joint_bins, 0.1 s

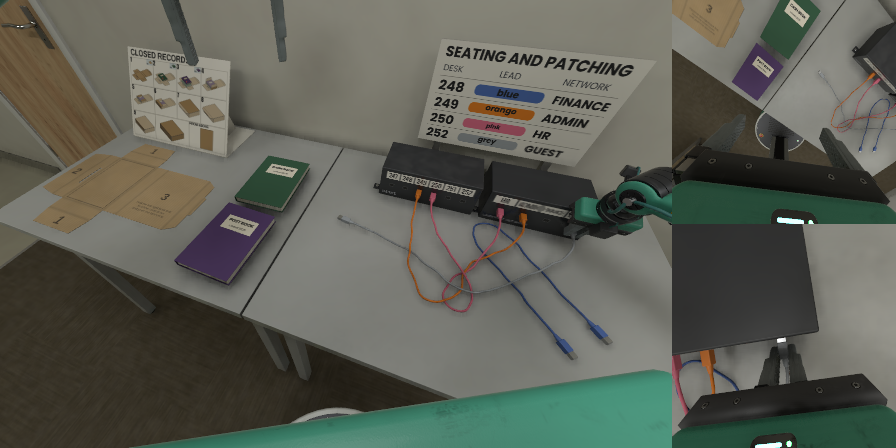R joints 91 92 -107 100 -107 58 -139, 501 -652 51, 32 -16 -94, -45 -89 -1, 13. L joints 111 20 -74 80 -72 115 -113, 573 70 453, 0 0 -100, 0 -100 0, 110. Torso joints 544. Base. Camera 132 -11 583, 66 -8 -75, -12 -99 0

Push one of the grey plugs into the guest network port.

128 127 128 126 129 127 127 0 128 128 128 128 128 128 128 255 128 128 128 128
